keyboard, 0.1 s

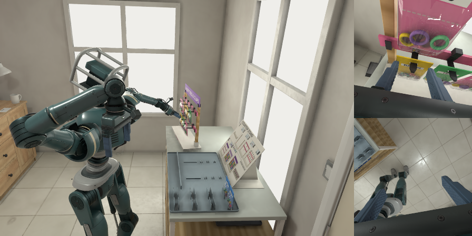R -186 424 760, 1 100 0, -32 0 -95, 110. L 40 781 1928, 80 57 19, 23 0 -97, 56. Base. Camera 933, 1 38 92, 100 -3 0

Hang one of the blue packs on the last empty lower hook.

L> a9 r3 s5 z20
